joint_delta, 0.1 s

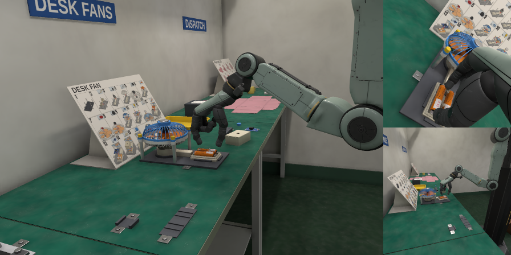R joints 24 -7 126 15 -83 -21, 487 -103 874, 3 0 -100, 100 0 3, 27, tips 20 24 148, 20 88 150, 8 52 90, -13 48 80. Torso joints 664. Base. Camera 180 750 1156, 38 -89 -25, -92 -38 -6

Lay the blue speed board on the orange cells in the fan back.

R503486514502497497501t500499500i500500500m500500500r500500499 B500500500
